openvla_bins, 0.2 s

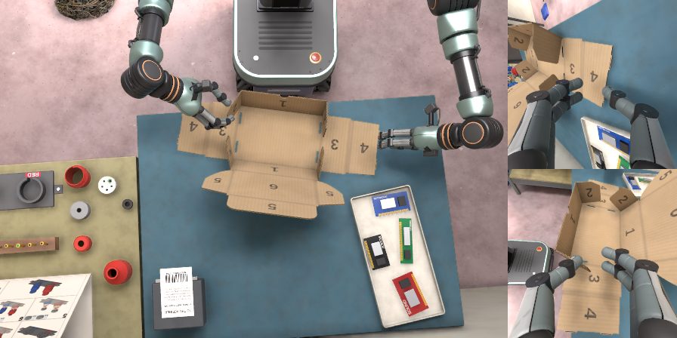R -69 -142 1218, 71 22 67, 2 94 -33, 27, tips 0 -23 146, 12 21 147, -12 21 146. L 338 -64 1257, -64 6 77, 77 16 62, 28, tips 0 23 146, 12 -22 147, -12 -22 147. Base. Camera 2161, 0 -15 -99

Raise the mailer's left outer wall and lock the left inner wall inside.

128 128 128 128 128 128 56 128 128 128 128 128 128 128 128 128 128 128 128 128 128 128 56 128 128 128 128 128 128 128 128 128 128 128 128
